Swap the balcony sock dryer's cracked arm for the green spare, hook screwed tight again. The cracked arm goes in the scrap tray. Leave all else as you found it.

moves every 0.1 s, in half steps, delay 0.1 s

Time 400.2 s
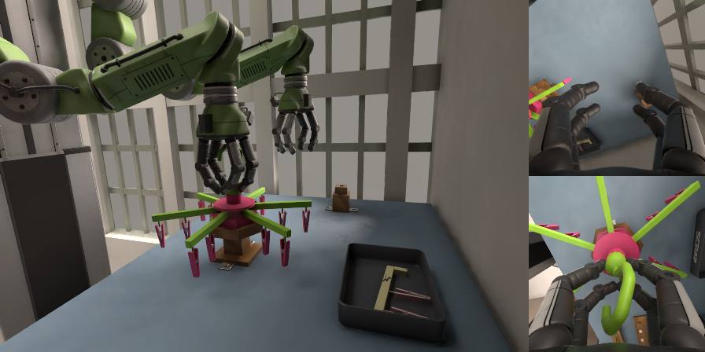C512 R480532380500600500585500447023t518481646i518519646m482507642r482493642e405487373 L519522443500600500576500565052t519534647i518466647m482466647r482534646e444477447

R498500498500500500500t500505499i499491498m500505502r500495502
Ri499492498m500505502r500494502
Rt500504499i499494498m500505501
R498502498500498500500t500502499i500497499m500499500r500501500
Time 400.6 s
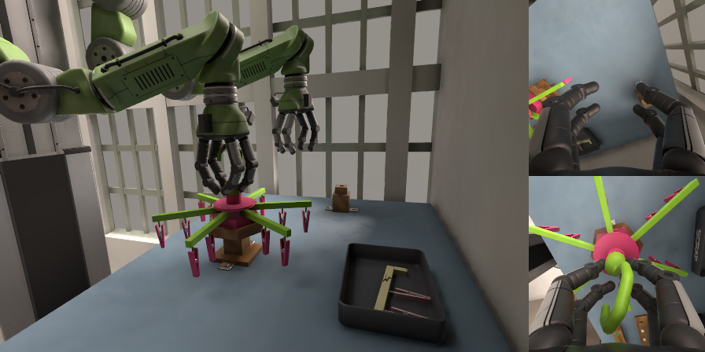C512 R480532380500600500584500446024t518479647i518519646m482510644r482489644e405487373 L519522443500600500576500565052t519534647i518466647m482466647r482534646e444477447

R498502498500494500500t500501500i500500499m500497499r500504499
R500500498500480500500t500500499i500501500m500497499r500503499
R502500496500462500500t500499500i500502500m500500499r500500499
R506500496500434500500t500498500i500502500m500502500r500498500
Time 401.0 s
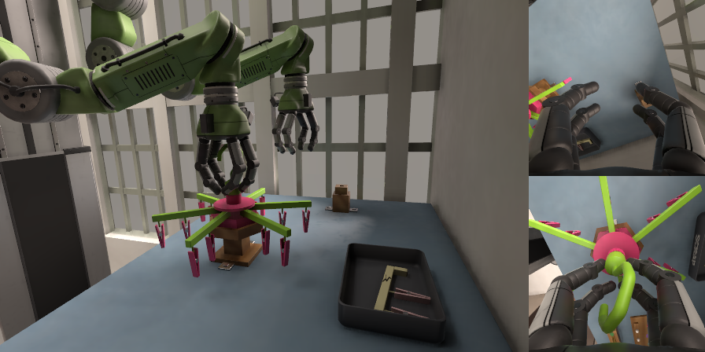C512 R480532379500600500589500455026t518478646i518521646m482509643r482491643e405487373 L519522443500600500576500565052t519534647i518466647m482466647r482534646e444477447

R512502498500408500500t500496500i500504500m500504500r500496500
R516500500500390498500t500494500i500506500m500513502r500488502
R516502502500384498500t500496500m500514503r500487503
R512502506500384500500t500499500i500503500m500512503r500488503
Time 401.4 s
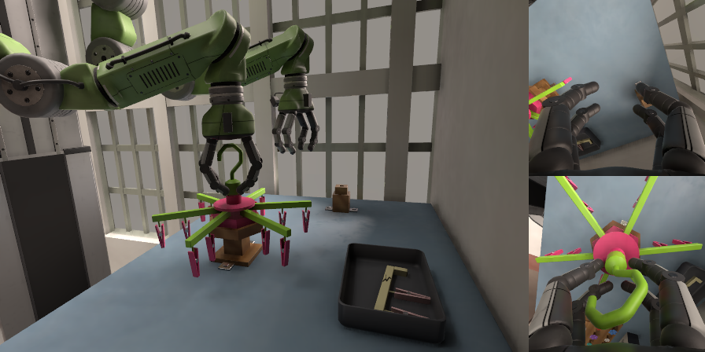C512 R483532379500600499598500520037t518473647i518525646m482516644r482484644e407485372 L519522443500600500576500565052t519534647i518466647m482466647r482534646e444477447

R512500510500384500500m500507502
R510500512500384500500m500504501r500496501
R508500514500384500500
R504500516500386500500
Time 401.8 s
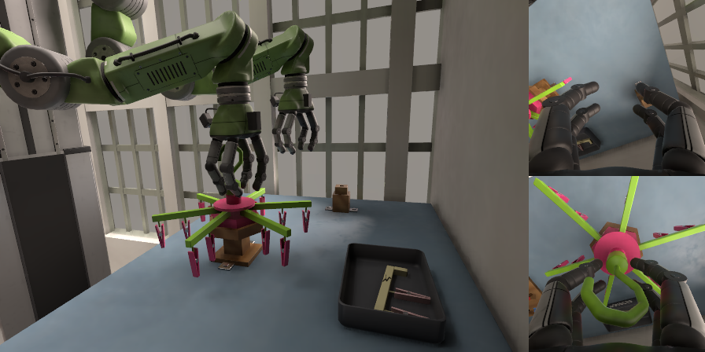C512 R486532381500600500551500586038t518473647i518527646m482526647r482474646e410482373 L519522443500600500576500565052t519534647i518466647m482466647r482534646e444477447

R500500516500386500500r500499500
R496502516500384500500
R494502518502384500500
R490500516502384500500
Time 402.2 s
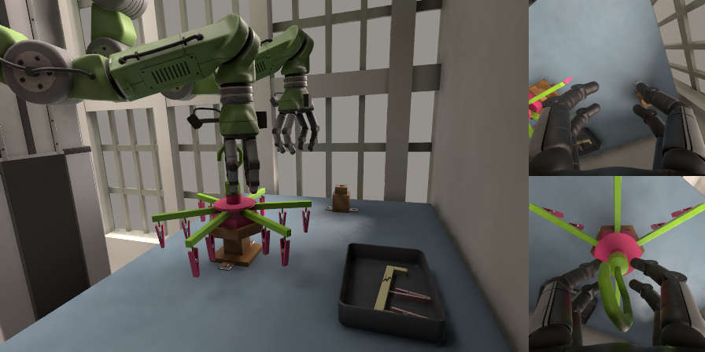C512 R486532384500600500472500596038t518473647i518527646m482526647r482473646e410480375 L519522443500600500576500565052t519534647i518466647m482466647r482534646e444477447

R486500514500384500500
R484500510500384498500
R482502508500384500500
R480502504500384500500
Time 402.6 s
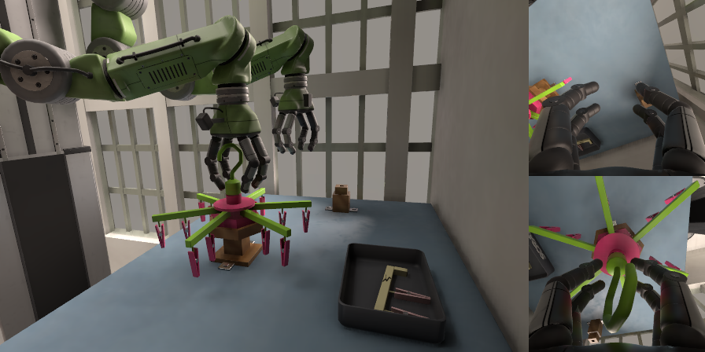C512 R484532387500600500410500544038t518473647i518527646m482526647r482473646e409479376 L519522443500600500576500565052t519534647i518466647m482466647r482534646e444477447

R480500502500384500500
R480502498500384500500
R482500494500384500500
R482502490500384500500
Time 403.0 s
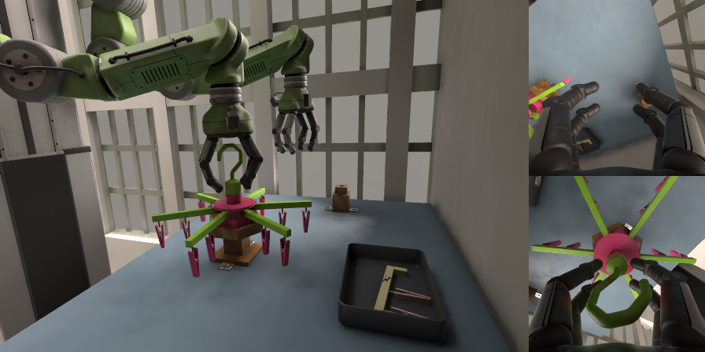C512 R480532388500600500407500464038t518473647i518527646m482526647r482473646e405479376 L519522443500600500576500565052t519534647i518466647m482466647r482534646e444477447

R484500488500384500500
R486502486500384500500
R490502484500384500500
R494502482500384500500
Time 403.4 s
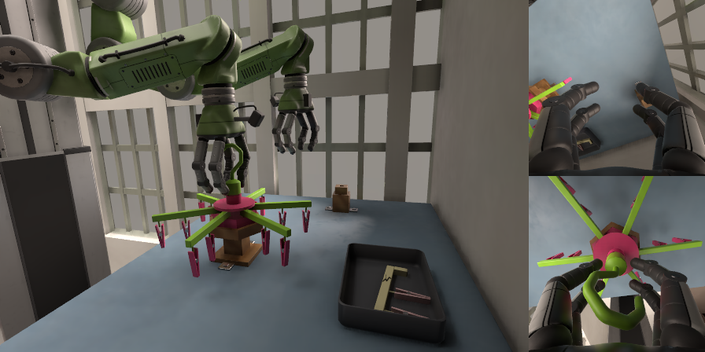C512 R478532385500600500464500407038t518473647i518527646m482526647r482473646e402478375 L519522443500600500576500565052t519534647i518466647m482466647r482534646e444477447

R498500482500386500500
R500500486500418500500
R498502494500462500500
hold
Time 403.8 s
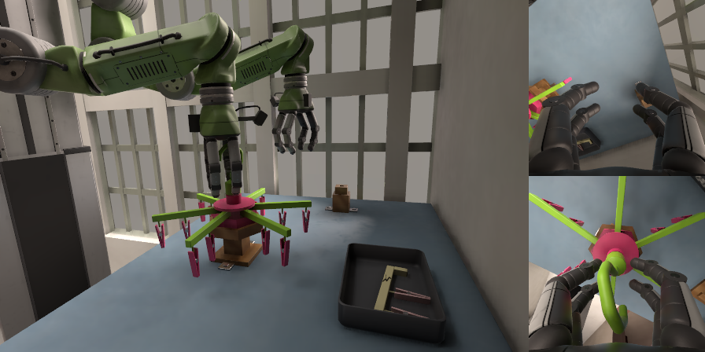C512 R478532382500600500530500404038t518473647i518527646m482526647r482473646e401475373 L519522443500600500576500565052t519534647i518466647m482466647r482534646e444477447

hold
R498500502500508500500t500501500i500499500m500499500r500501500
R498498504500518500500t500507500i500494500m500493500r500506500
R498498506500530500500t500512500i500488500m500489500r500512500
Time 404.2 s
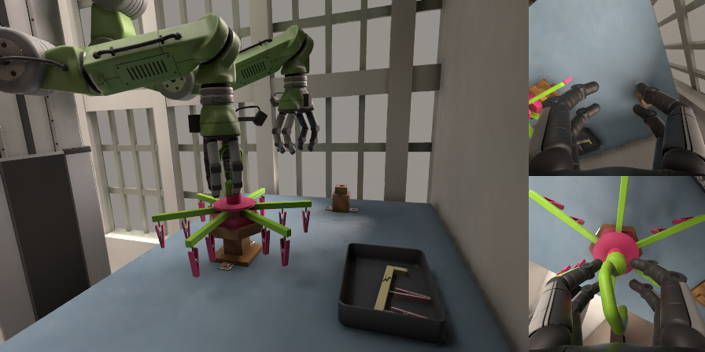C512 R478532382500600500528500404037t518473647i518527646m482526647r482474646e401475373 L519522443500600500576500565052t519534647i518466647m482466647r482534646e444477447

R496500508500544500500t500503500i500498500m500498500r500502500
R496500512500572500500t500503498i500495498m500494498r500505498
R500500514500598500500t500507497i500489496m500490496r500509496
R504500516500612498500t500511496i500484495m500485495r500514495
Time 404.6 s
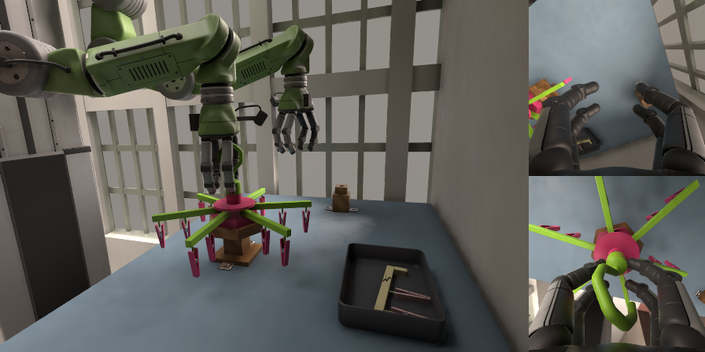C512 R477531384499600500487500401026t518479646i518521646m482518646r482481646e402476374 L519522443500600500576500565052t519534647i518466647m482466647r482534646e444477447

R506500516500614498500i500486495m500489496
R508500514500616500500t501512496i500484494m500492497r500508497
R512500510500616500500r500504499
R514500508500616500500m500497499
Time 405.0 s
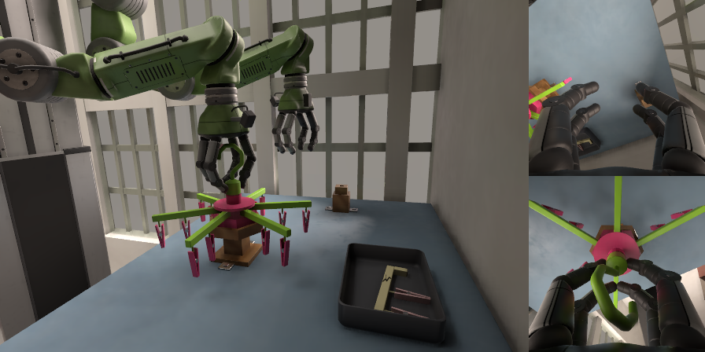C512 R479531387499600500419500442024t518480646i518520646m482506642r482493642e403479375 L519522443500600500576500565052t519534647i518466647m482466647r482534646e444477447

R514500504500616500500t500512496
R514500500500616500500
R516500496500614498500
R514500492498614498500
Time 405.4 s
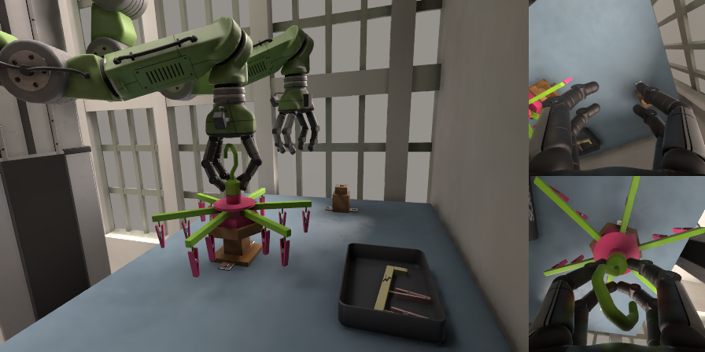C512 R483531388499600501402499520024t518480646i518520646m482506642r482493642e407479376 L519522443500600500576500565052t519534647i518466647m482466647r482534646e444477447

R512500490500616500500
R510500488500618500500
R508500486500616500500
R504500484500616500500
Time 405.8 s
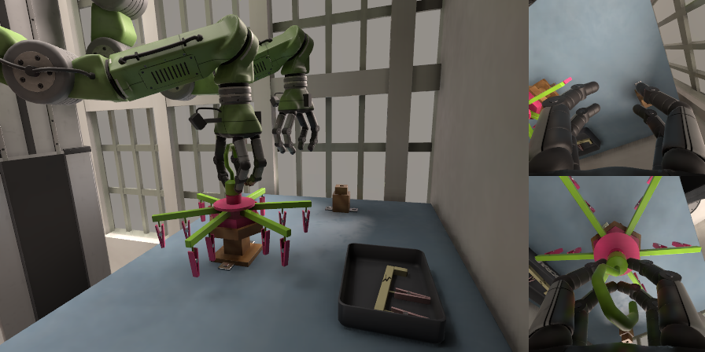C512 R486532386500600500448500586024t518481646i518520646m482506642r482493642e410480375 L519522443500600500576500565052t519534647i518466647m482466647r482534646e444477447

R500500482500616500500
R496500482500616500500
R494500484500616500500
R490500484500616500500
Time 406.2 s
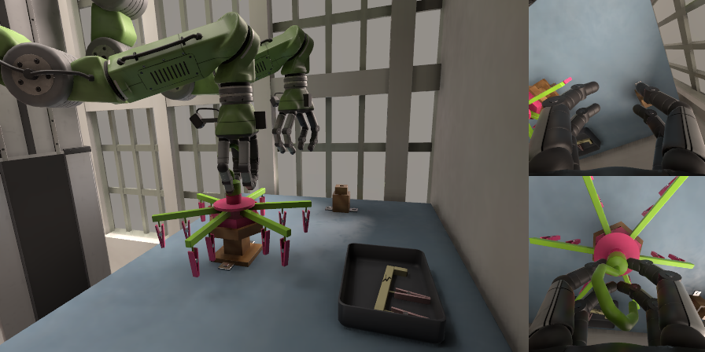C512 R486532382500600500528500596024t518481646i518520646m482506642r482493642e410481374 L519522443500600500576500565052t519534647i518466647m482466647r482534646e444477447

R486500486500616500500
R484500490500616500500
R484500492500614500500
R482500494500614500500
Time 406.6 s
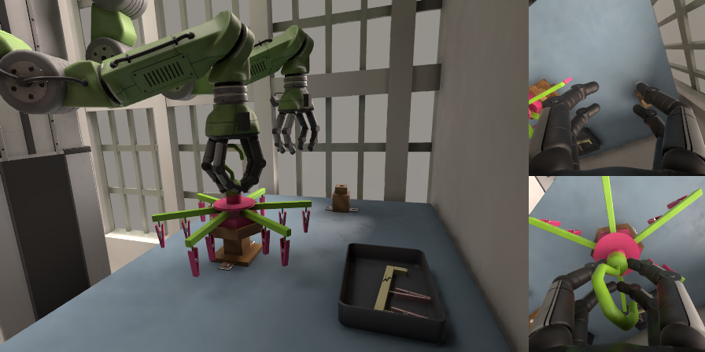C512 R484532380500600500589500545024t518481646i518520646m482506642r482493642e408484373 L519522443500600500576500565052t519534647i518466647m482466647r482534646e444477447

R480502498500616500500
R480502502500616500500
R482500504500608500500
R488500504500570500500
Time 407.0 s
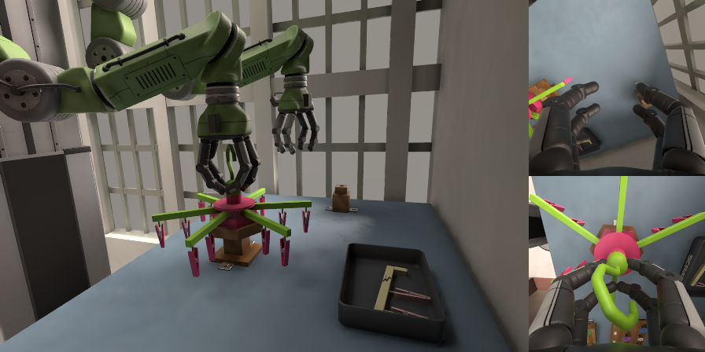C512 R480532379500600500594500465024t518481646i518520646m482506642r482493642e406487372 L519522443500600500576500565052t519534647i518466647m482466647r482534646e444477447

R496500502500528500500
R498500500
hold
Rt500509497i501487496m500498499r500502499
R498500500500496500500t500503499i500496499m500499500r500501500
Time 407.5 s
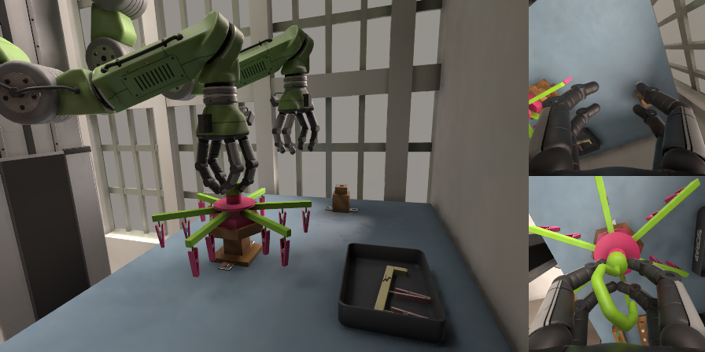C512 R479532380500600500584500446024t518481646i518520646m482506642r482493642e405487373 L519522443500600500576500565052t519534647i518466647m482466647r482534646e444477447

R500500498500490500500t500499500i500501500m500501500r500499500
R502500498500476498500t500499500i500501500
R504502496500456498500t500498500i500502500m500502500r500498500
R508502496500426500500t500498500i500502500m500503500r500497500
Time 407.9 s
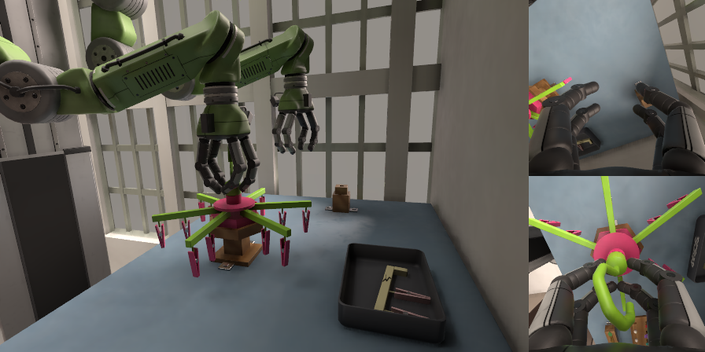C512 R480531380500600500590500457027t518478647i518522646m482507642r482492642e405487373 L519522443500600500576500565052t519534647i518466647m482466647r482534646e444477447

R512500498500400500500t500495500i500506500m500509502r500491502
R516500500500388500500i500505500m500514503r500486503
R514502502500384500500i500503500m500514503r500487503
R514502506500384500500m500511502r500490502
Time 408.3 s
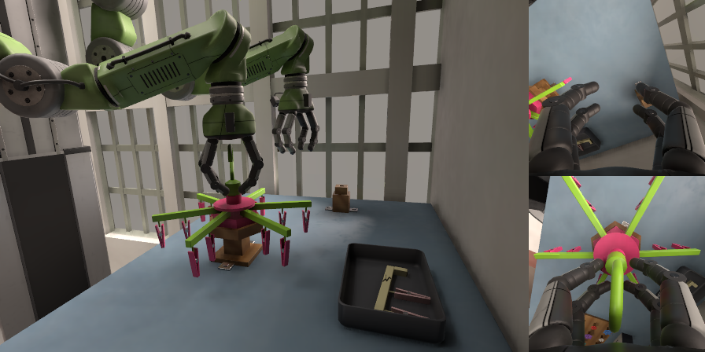C512 R483531379500600500597500525037t518474647i518527646m482518644r482482644e407485373 L519522443500600500576500565052t519534647i518466647m482466647r482534646e444477447

R512502510500384500500
R510500514500384500500m500504501r500496501
R506500516500384500500
R502500518502384500500
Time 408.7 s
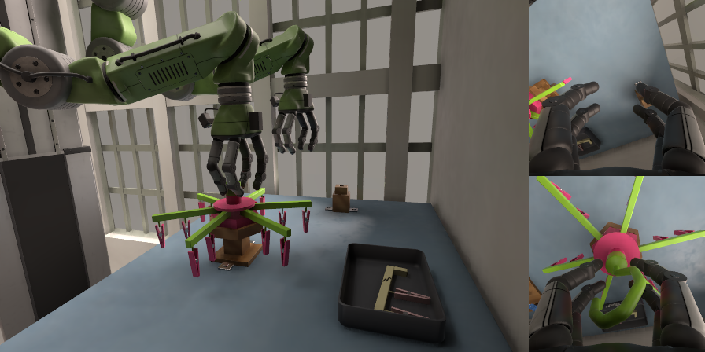C512 R486532381500600500546501589038t518473647i518527646m482526646r482474646e410482373 L519522443500600500576500565052t519534647i518466647m482466647r482534646e444477447

R500500516502384500500
R496502516500384498500
R492502516500384498500
R488500516500384500500
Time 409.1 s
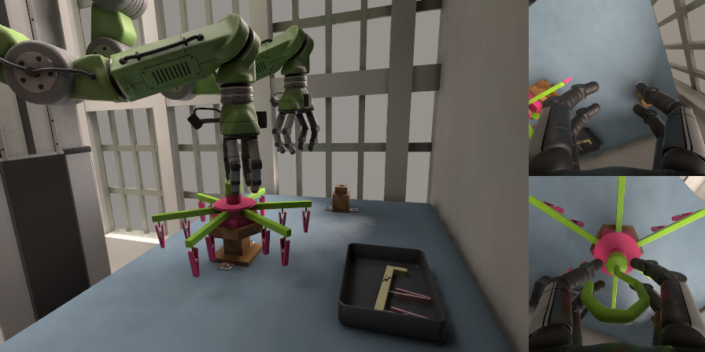C512 R486532385500600500466500594038t518473647i518527646m482527646r482473646e410480375 L519522443500600500576500565052t519534647i518466647m482466647r482534646e444477447

R486500514500384500500
R484500510500384500500
R480502506500384500500
R480502502500384500500
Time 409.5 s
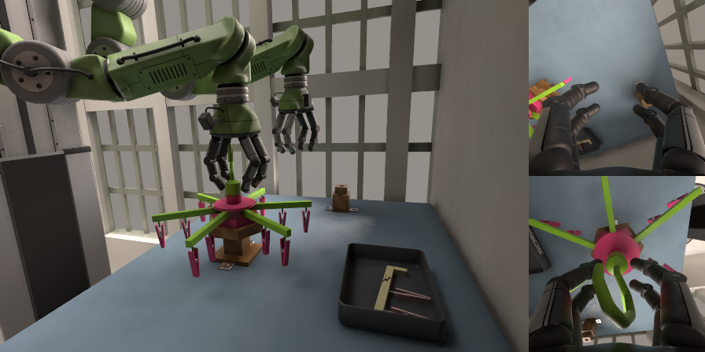C512 R484531388500600500408500538038t518473647i518527646m482527646r482473646e408480376 L519522443500600500576500565052t519534647i518466647m482466647r482534646e444477447

R480502500500384500500
R480500498500384500500
R480500494500384500500
R484502490500384500500
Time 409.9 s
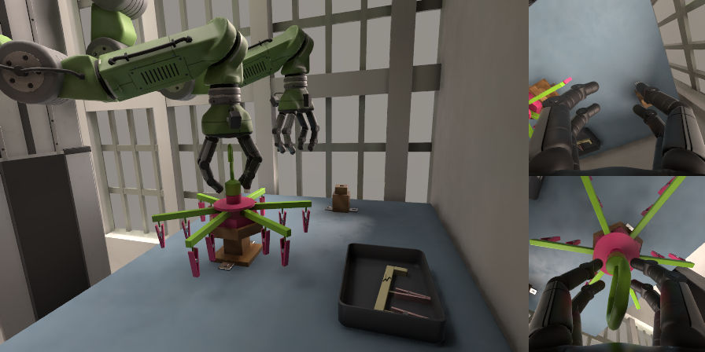C512 R480532388500600500409500458038t518473647i518527646m482527646r482473646e405479376 L519522443500600500576500565052t519534647i518466647m482466647r482534646e444477447

R486502486500384500500
R488502484500384500500
R492500482500384500500
R496500482500384500500
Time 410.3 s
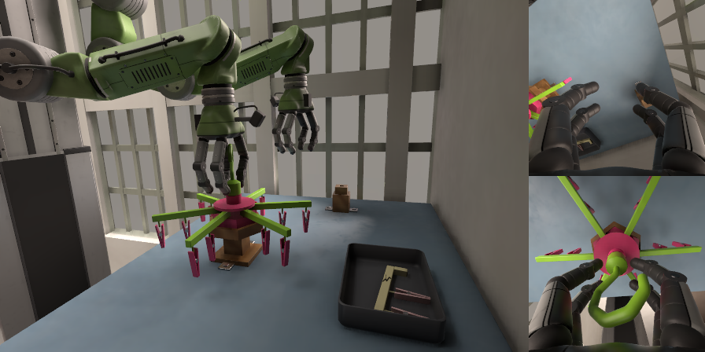C512 R478532385500600500470500405038t518473647i518527646m482527646r482473646e402478375 L519522443500600500576500565052t519534647i518466647m482466647r482534646e444477447

R498502484500390500500
R498502490500430500500
R498502496500472500500
hold
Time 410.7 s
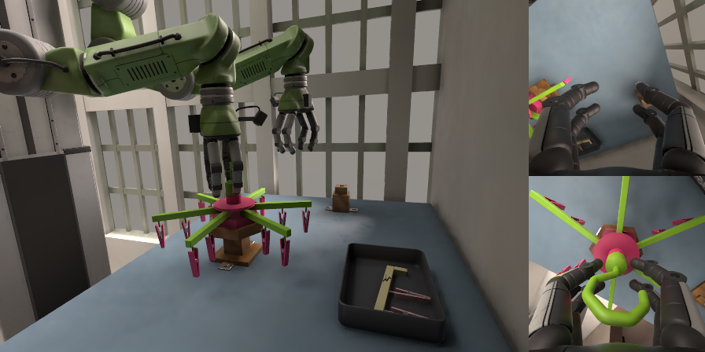C512 R478532382500600500531500405038t518473647i518527646m482527646r482473646e401476373 L519522443500600500576500565052t519534647i518466647m482466647r482534646e444477447

hold
R496500500
hold
R496500500500504500500t500506500i500495500m500495500r500505500
R496502500500512500500t500511500i500489500m500490500r500511500
R496502502500524500500t500508500i500492500m500492500r500508500
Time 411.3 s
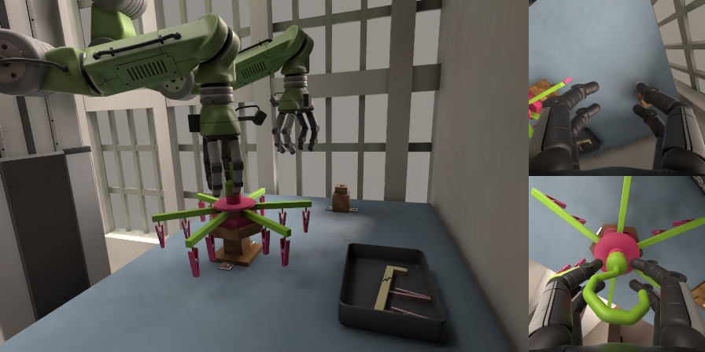C512 R477531382500600500531500405036t518474647i518526646m482526646r482474646e401476373 L519522443500600500576500565052t519534647i518466647m482466647r482534646e444477447

R496502504500536500500t500503499i500495499m500495499r500505499
R498502508500558500500t500506497i500490496m500492497r500508497
R498502512500586500500t500511495i500485494m500487495r500512495
R502500514500606500500
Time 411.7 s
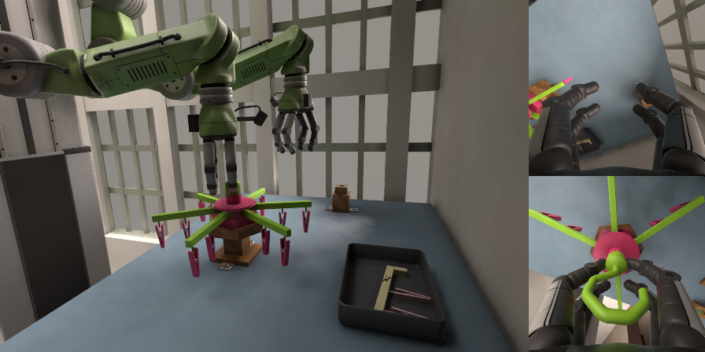C512 R477532383500600500505500400025t518479647i518520646m482517645r482483645e401477374 L519522443500600500576500565052t519534647i518466647m482466647r482534646e444477447

R504500516500614500500t500513496i500484495m500491497r500509497
R508500514500616500500m500496499r500504499
R510500512500616500500e512498506 Le500500500
R512500508500616500500
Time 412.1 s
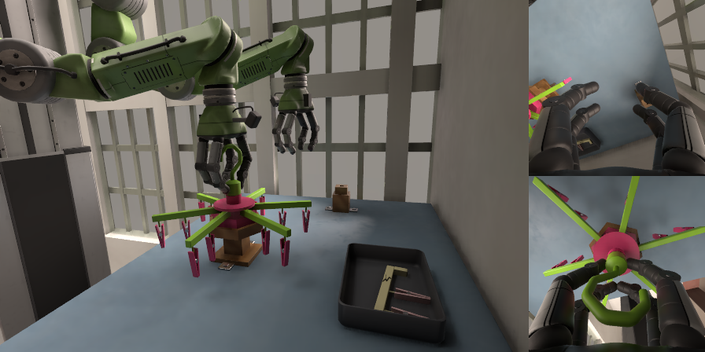C512 R478532387499600500433500426023t518480646i518520646m482507642r482493642e403479375 L519522443500600500576500565052t519534647i518466647m482466647r482534646e444477447

R514502504500618500500
R514500502498616500500
R514500498498616500500
R514502494500616498500
